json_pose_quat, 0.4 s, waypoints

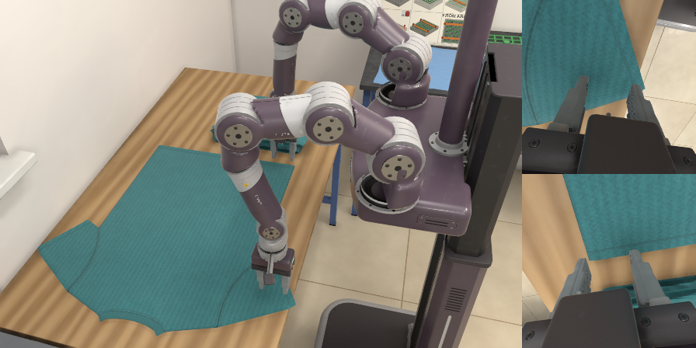R 399 -259 57, 0 0 -100, 100 -1 0, 50. L 298 246 49, 0 0 -100, -100 2 0, 50. Base. Camera 68 1013 1090, 24 -73 -65, -96 -27 -4
{"right": {"position": [0.399, -0.259, 0.057], "rotation": [0.000, 0.710, 0.704, 0.003], "gripper": 0.050}, "left": {"position": [0.298, 0.246, 0.049], "rotation": [0.000, 0.701, -0.713, 0.001], "gripper": 0.050}, "base": [0.000, 0.000, 0.000]}

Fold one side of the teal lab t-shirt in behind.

{"right": {"position": [0.402, -0.258, 0.023], "rotation": [0.004, 0.710, 0.704, 0.001]}, "left": {"position": [0.296, 0.247, 0.015], "rotation": [-0.002, 0.701, -0.713, 0.000]}}
